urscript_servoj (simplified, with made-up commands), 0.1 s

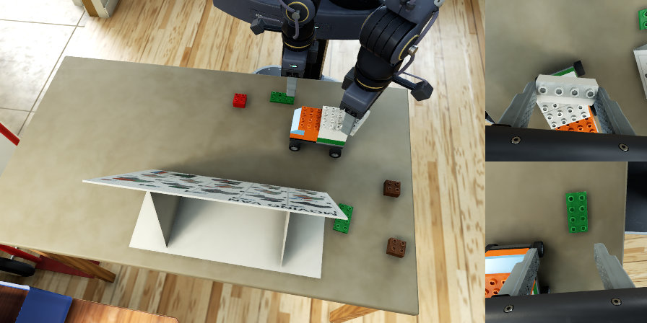R joints -20 59 28 110 -60 47 -6, 332 60 103, 1 0 -100, -99 -14 -1, 62. L joints 8 33 8 112 -39 41 -80, 423 220 140, 0 0 -100, 94 -34 0, 62. Torso joints 528. Base. Camera 899 169 773, -42 -20 -88, -33 94 -5
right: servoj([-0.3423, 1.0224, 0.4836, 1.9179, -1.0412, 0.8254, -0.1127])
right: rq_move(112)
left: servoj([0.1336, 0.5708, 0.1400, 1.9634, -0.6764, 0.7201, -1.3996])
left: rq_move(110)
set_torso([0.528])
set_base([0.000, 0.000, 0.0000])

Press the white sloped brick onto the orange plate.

right: servoj([-0.3416, 1.0552, 0.3955, 2.0029, -1.1506, 0.7137, -0.0304])
left: servoj([-0.0800, 0.5949, 0.0865, 1.9744, -0.6189, 0.7259, -0.9571])
left: rq_move(135)
set_base([0.000, 0.000, -0.0004])
